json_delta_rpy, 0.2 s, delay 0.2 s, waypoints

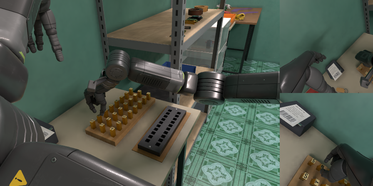R 671 27 855, 0 0 -100, 98 22 0, 9, tips 15 30 124, 15 65 125, 6 44 75, -10 40 66, -21 39 60. L 620 162 1133, 0 0 -100, -100 0 0, 96, tips 15 12 123, 21 -106 124, 4 -106 125, -13 -107 122, -28 -104 102. Base. Camera 139 345 1283, 60 -61 -51, -73 -68 -5

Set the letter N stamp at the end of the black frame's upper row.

{"right": {"position": {"x": 1.1, "y": -1.3, "z": -17.1}, "rotation": {"roll": 0.3, "pitch": 0.1, "yaw": -0.1}, "grip": 0.05, "thumb": {"thumb_x": 0.0, "thumb_y": 3.5, "thumb_z": 0.0}, "index": {"index_x": 1.0, "index_y": -4.0, "index_z": 0.0}, "middle": {"middle_x": -0.1, "middle_y": 0.0, "middle_z": 0.1}, "ring": {"ring_x": 0.0, "ring_y": 0.0, "ring_z": 0.1}, "little": {"little_x": 0.1, "little_y": 0.0, "little_z": -0.4}}, "left": {"position": {"x": 0.1, "y": -0.1, "z": 0.0}, "rotation": {"roll": 0.0, "pitch": -0.1, "yaw": 0.0}}, "base": {"forward": -0.2, "left": -0.2, "turn_left": 0.0}}
